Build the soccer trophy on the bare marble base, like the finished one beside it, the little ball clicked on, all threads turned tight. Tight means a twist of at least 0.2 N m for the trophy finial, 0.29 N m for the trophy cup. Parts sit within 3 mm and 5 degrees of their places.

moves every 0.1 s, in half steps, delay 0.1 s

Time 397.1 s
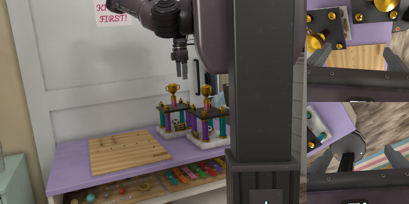C512 R623532525500600500599500487110e681448483 L531533544500600500512500401110e469445508

L499500498
hold
hold
hold
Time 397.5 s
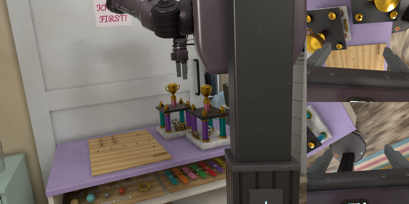C512 R623532526500600500599500487110e681448483 L531533544500600500512500401110e469445508

L499500496
hold
hold
L501498498
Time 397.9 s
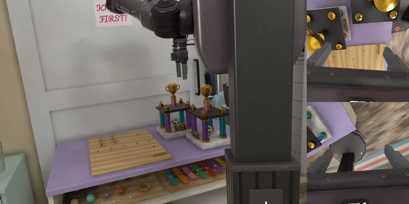C512 R623532526500600500599500487110e681448483 L531534544500600500511500401110e469445508

hold
hold
hold
hold
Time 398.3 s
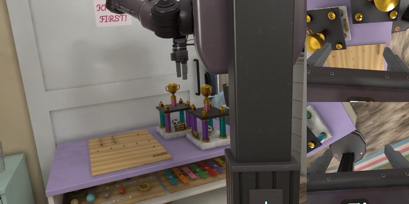C512 R623532526500600500599500487110e681448483 L531534544500600500511500401110e469445508

done
